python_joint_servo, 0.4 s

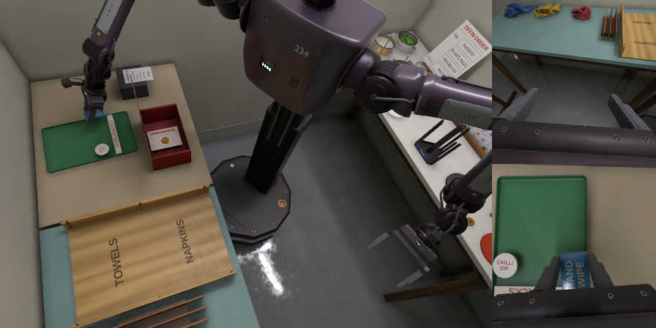R joints 58 81 -108 80 -19 -8 -65, 410 -584 72, 36 -17 -92, -43 -90 0, 44. L joints 11 114 -103 104 55 24 -104, 259 538 246, 77 -24 -59, -38 -92 -12, 110. Torso joints 891. Base. Camera 706 216 1077, -46 -19 -87, -60 79 15
right.servo_j([1.008, 1.416, -1.882, 1.398, -0.333, -0.132, -1.127])
right.gripper.move(0.044)
left.servo_j([0.195, 1.987, -1.795, 1.810, 0.963, 0.412, -1.821])
left.gripper.move(0.110)
torso.move(0.891)
base.move(0.000, 0.000, 0.000)

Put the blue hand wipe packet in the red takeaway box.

right.servo_j([0.968, 1.695, -1.876, 1.600, -0.292, -0.100, -1.206])
right.gripper.move(0.031)
left.servo_j([0.195, 1.987, -1.792, 1.809, 0.959, 0.412, -1.821])
